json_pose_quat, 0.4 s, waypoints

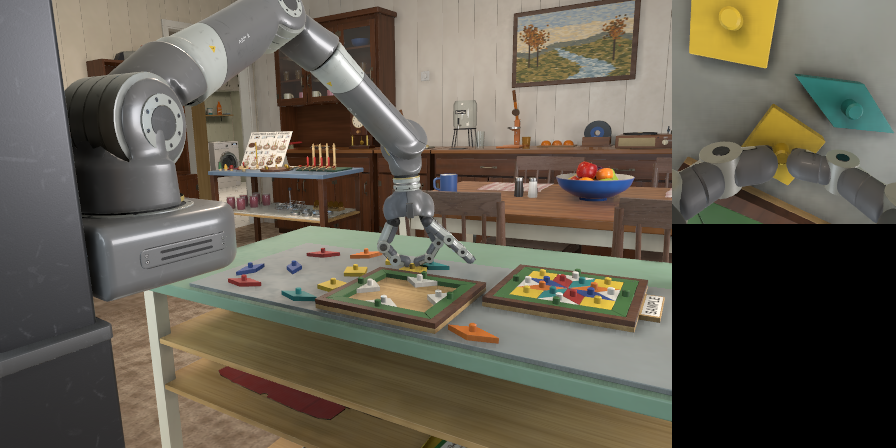R 710 -13 29, 4 -5 -100, 58 -81 6, 6, tips 0 -17 159, 30 121 160, 0 12 161, -30 125 157. Base. Camera -268 -619 357, 75 64 -19, 64 -77 -4
{"arm": {"position": [0.710, -0.013, 0.029], "rotation": [0.030, 0.952, 0.304, 0.011], "gripper": 0.006, "thumb": [0.000, -0.017, 0.159], "index": [0.030, 0.121, 0.160], "middle": [0.000, 0.012, 0.161], "ring": [-0.030, 0.125, 0.157]}, "base": [0.000, 0.000, 0.000]}

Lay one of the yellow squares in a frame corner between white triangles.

{"arm": {"position": [0.710, -0.012, 0.043], "rotation": [0.029, 0.952, 0.304, 0.010], "gripper": 0.000, "thumb": [0.000, -0.013, 0.156], "index": [0.030, 0.117, 0.164], "middle": [0.000, 0.007, 0.158], "ring": [-0.030, 0.116, 0.164]}, "base": [0.000, 0.000, 0.001]}
